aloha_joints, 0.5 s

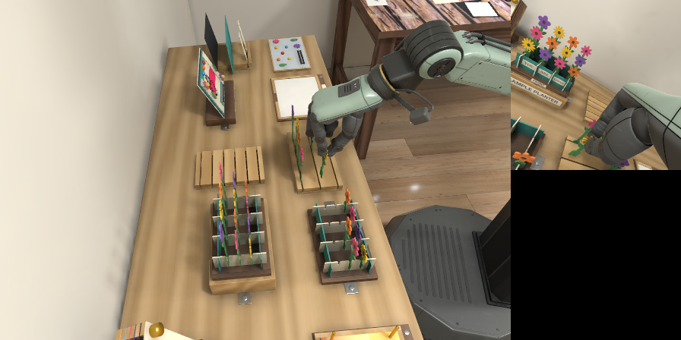R joints -26 -4 117 -15 -72 21, 529 179 130, 12 2 -99, 99 7 12, 0, tips 19 44 149, 23 59 149, 8 52 83, -13 48 74. Torso joints 740. Base. Camera 532 702 658, 18 -63 -75, -98 -21 -6
[-0.453, -0.076, 2.047, -0.269, -1.254, 0.374, 0.00, 0.019, 0.044, 0.149, 0.023, 0.059, 0.149, 0.008, 0.052, 0.083, -0.013, 0.048, 0.074, 0.740, 0.000, 0.000, 0.000]

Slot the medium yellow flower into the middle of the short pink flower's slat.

[-0.713, -0.012, 2.072, -0.422, -1.416, 0.568, 0.00, 0.021, 0.060, 0.144, 0.024, 0.050, 0.145, 0.008, 0.052, 0.077, -0.013, 0.050, 0.068, 0.740, 0.000, 0.000, 0.000]
